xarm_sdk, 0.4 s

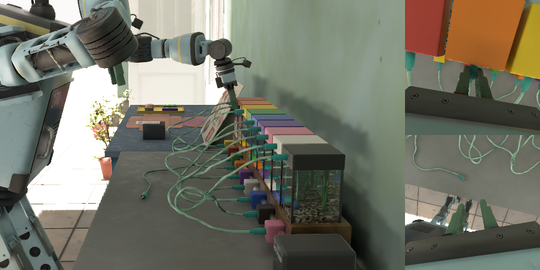R 282 -138 1174, 19 10 -98, 44 -90 -1, 30. L 651 337 1043, 26 0 -96, 0 -100 0, 12. Base. Camera 420 -1527 1294, 6 98 -19, 100 -6 1
right.set_servo_cartesian([281.8, -138.1, 1173.8, -179.6, -12.6, 26.3])
right.set_gripper_position(233)
left.set_servo_cartesian([650.7, 337.0, 1043.0, 180.0, -15.3, 0.0])
left.set_gripper_position(96)
base.move(0.0, 0.0, 0.0)

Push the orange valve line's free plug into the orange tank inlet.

right.set_servo_cartesian([284.1, -138.1, 1173.2, -179.6, -12.5, 26.3])
left.set_servo_cartesian([651.7, 336.9, 1043.0, 180.0, -15.2, 0.0])
left.set_gripper_position(235)
